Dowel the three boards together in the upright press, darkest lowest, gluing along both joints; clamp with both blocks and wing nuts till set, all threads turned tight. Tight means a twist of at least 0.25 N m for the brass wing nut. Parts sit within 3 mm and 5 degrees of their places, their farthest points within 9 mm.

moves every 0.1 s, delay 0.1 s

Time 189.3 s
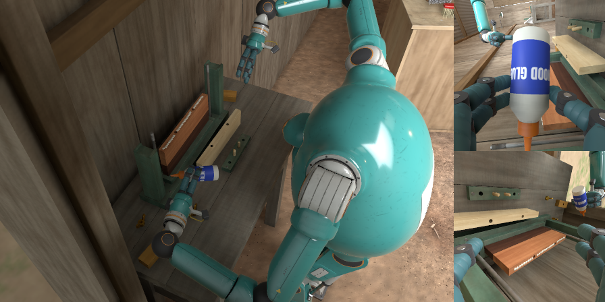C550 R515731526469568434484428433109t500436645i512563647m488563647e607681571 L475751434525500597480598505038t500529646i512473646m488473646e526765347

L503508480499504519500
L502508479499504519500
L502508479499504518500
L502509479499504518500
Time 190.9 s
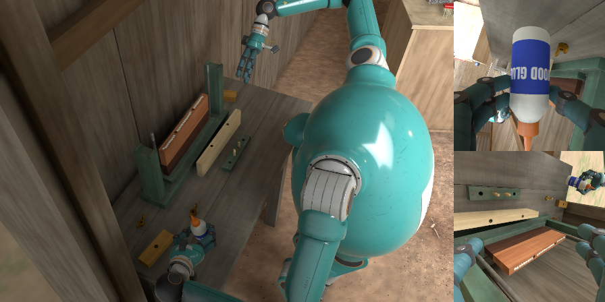C550 R515731526469568434484428433109t500436645i512563647m488563647e607681571 L480767397521539590403523513038t500529646i512473646m488473646e539759331

L503514484499503515500
L502518488499502510500
L500519494499501505500
L499516498
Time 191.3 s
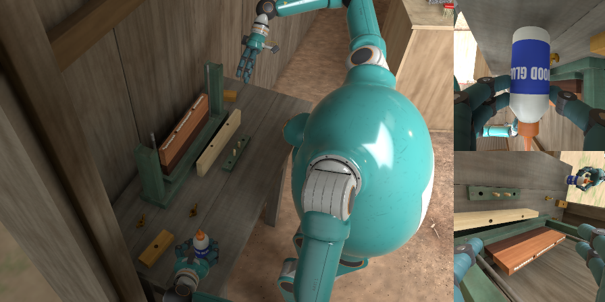C550 R515731526469568434484428433109t500436645i512563647m488563647e607681571 L481773390514545588401501516038t500528646i512473646m488473646e545759330

L500510500
L500503500500500500500
L500500500
hold
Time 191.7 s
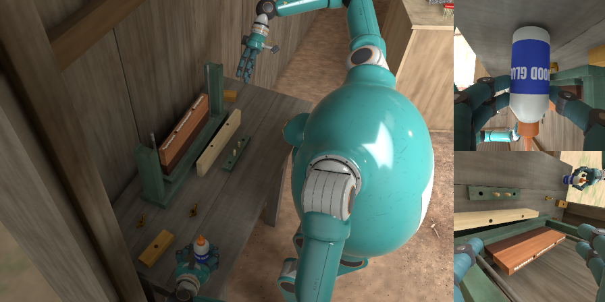C550 R515731526469568434484428433109t500436645i512563647m488563647e607681571 L481778390514545588401500516038t500528646i512473646m488473646e546760331

L500500500
L500501500
L500503500
L500504500
L500504500
L500504500
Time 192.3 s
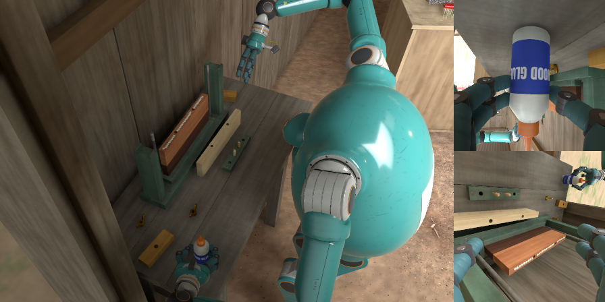C550 R515731526469568434484428433109t500436645i512563647m488563647e607681571 L481779390514546588401500516038t500528646i512473646m488473646e546760331

L500500500
hold
hold
hold
hold
